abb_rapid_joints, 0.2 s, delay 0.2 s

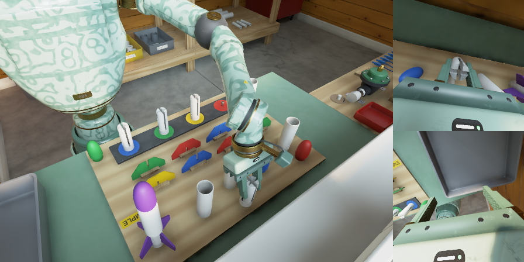R joints 115 51 -101 106 -114 108 -161, 478 -254 249, 0 0 -100, 0 -100 0, 110. L joints 88 31 -89 50 99 -78 52, 688 324 103, 28 5 -96, 14 -99 -1, 33. Torso joints 305. Base. Camera 910 68 620, -63 30 -71, 43 90 1
T_ROB_R: MoveAbsJ [114.8,51.4,-101.4,105.9,-114.3,107.8,-161.1], vmax, fine, tool0;
T_ROB_R: g_MoveTo 110.0;
T_ROB_L: MoveAbsJ [87.8,31.1,-89.3,49.6,99.4,-77.7,51.5], vmax, fine, tool0;
T_ROB_L: g_MoveTo 32.9;
Set_torso [304.9];
Set_base [0.0,0.0,0.0];

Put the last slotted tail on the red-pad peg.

T_ROB_R: MoveAbsJ [114.8,51.4,-101.4,106.0,-114.3,107.8,-161.1], vmax, fine, tool0;
T_ROB_L: MoveAbsJ [88.3,31.6,-89.2,50.5,99.7,-78.5,52.0], vmax, fine, tool0;
T_ROB_L: g_MoveTo 23.0;
Set_base [0.1,0.0,0.0];
